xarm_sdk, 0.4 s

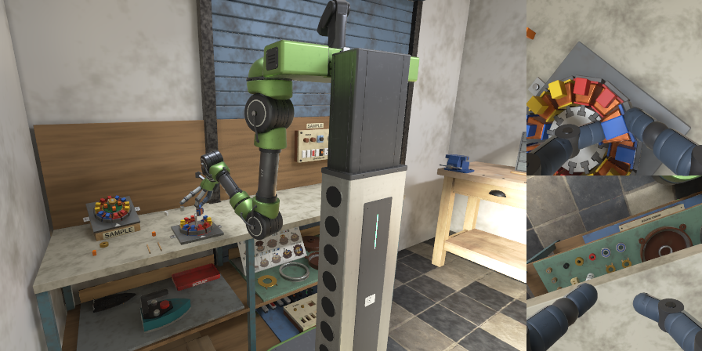R 267 -478 98, 0 0 -100, 24 97 0, 66, tips 0 -21 146, 12 104 128, -12 21 147. L 481 352 101, 25 44 -86, 55 -80 -25, 56, tips 0 15 145, 12 -104 128, -12 -12 144. Base. Camera -701 689 519, 85 -48 -23, -50 -87 -1
right.set_servo_cartesian([267.4, -478.1, 97.9, 179.7, 0.1, 165.9])
right.set_gripper_position(448)
right.move_thumb(0.0, -21.2, 145.6)
right.move_index(11.5, 103.7, 128.1)
right.move_middle(-11.5, 21.0, 147.0)
left.set_servo_cartesian([480.8, 352.2, 100.9, -164.1, -26.2, 27.4])
left.set_gripper_position(378)
left.move_thumb(0.0, 15.4, 145.3)
left.move_index(11.5, -103.7, 128.0)
left.move_middle(-11.5, -12.0, 143.7)
base.move(0.0, 0.0, 0.0)

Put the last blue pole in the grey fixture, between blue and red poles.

right.set_gripper_position(443)
right.move_thumb(0.0, -21.4, 145.8)
right.move_index(11.5, 104.0, 128.4)
right.move_middle(-11.5, 20.9, 147.0)
left.set_servo_cartesian([478.3, 355.5, 89.7, -167.9, -29.9, 29.2])
left.set_gripper_position(277)
left.move_thumb(0.0, 5.1, 141.3)
left.move_index(11.5, -102.9, 128.6)
left.move_middle(-11.5, -1.1, 139.0)
base.move(0.0, 0.1, 0.0)
